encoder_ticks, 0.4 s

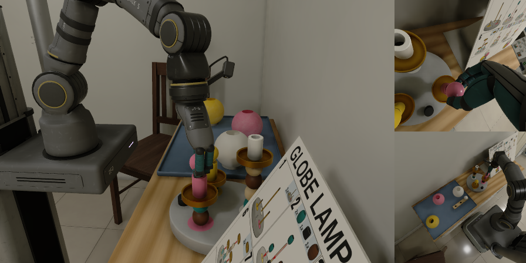R joints -9 21 -45 101 9 56 34, 422 -201 166, -13 42 -90, 29 -85 -44, 25, tips 13 20 105, 18 58 105, 4 57 105. Torso joints 505. Base. Camera 479 -659 410, -12 92 -38, 99 12 -3
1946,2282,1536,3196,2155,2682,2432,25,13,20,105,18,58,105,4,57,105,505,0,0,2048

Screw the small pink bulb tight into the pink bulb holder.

1814,2363,1379,3174,2197,2807,3034,10,15,35,101,17,48,103,4,53,104,505,0,0,2048
